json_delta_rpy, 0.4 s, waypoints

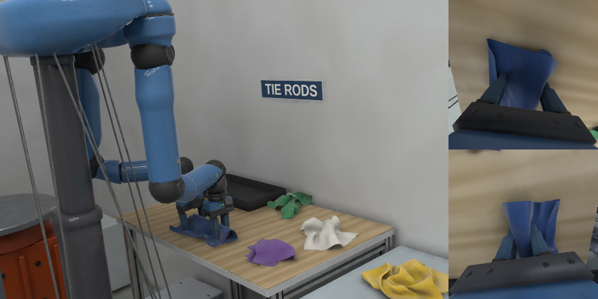R 347 -67 877, 1 0 -100, -100 2 -1, 31. L 334 74 878, 10 0 -99, 99 -1 10, 68. Base. Camera -632 -1452 1544, 58 78 -22, 79 -61 -9

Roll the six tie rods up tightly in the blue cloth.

{"right": {"position": {"x": 0.1, "y": -0.7, "z": -2.7}, "rotation": {"roll": -0.1, "pitch": 0.1, "yaw": -0.1}, "grip": 0.27}, "left": {"position": {"x": -7.1, "y": -3.6, "z": -1.5}, "grip": 0.86}, "base": {"forward": 0.1, "left": 0.1, "turn_left": 0.0}}
